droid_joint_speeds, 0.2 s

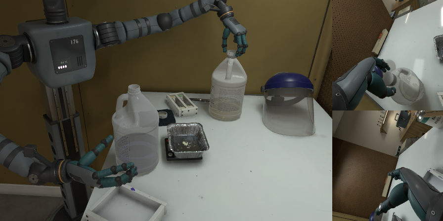R joints 62 45 -95 74 -119 -41 -58, 572 -92 209, 15 93 34, 98 -11 -15, 96, tips 15 -13 123, 21 106 124, 4 106 125, -13 107 122, -28 104 102. L joints 115 82 -84 51 93 -84 -31, 399 585 302, 0 -1 -100, -100 0 0, 55, tips 15 -12 125, 24 -81 125, 6 -82 125, -10 -39 62, -21 -39 57. Torso joints 789. Camera 1076 -378 643, -66 58 -48, 66 75 1

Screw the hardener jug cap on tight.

[0.00, 0.00, 0.00, 0.00, 0.00, 0.00, 0.00, 0.00, 0.000, 0.000, 0.000, 0.000, 0.000, 0.000, 0.000, 0.000, 0.000, 0.000, 0.000, 0.000, 0.000, 0.000, 0.000, -0.07, 0.34, -0.01, 1.09, -0.84, 0.27, 1.95, 0.43, 0.000, 0.000, 0.000, 0.000, 0.000, 0.000, 0.000, 0.005, 0.000, 0.000, 0.000, 0.008, -0.001, 0.000, 0.005, 0.000]
